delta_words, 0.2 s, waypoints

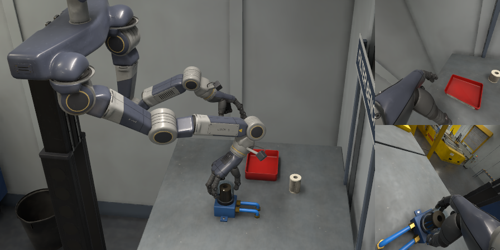R 71 1074 1329, 0 100 0, -92 -1 -39, 67, tips 15 6 124, 24 87 125, 6 88 126, -10 40 66, -21 39 59. L 117 977 1620, 23 93 -28, -78 0 -63, 96, tips 15 12 123, 24 -105 124, 6 -106 125, -10 -40 66, -22 -39 60. Base. Camera 2014, -3 52 85, 100 5 0

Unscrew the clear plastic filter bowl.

R right 0 tipaway 0 close 1t500503500i500498500m500498500r500500500l500500500 L right 0t500500500i499500500r500500500l500500500 B500500500
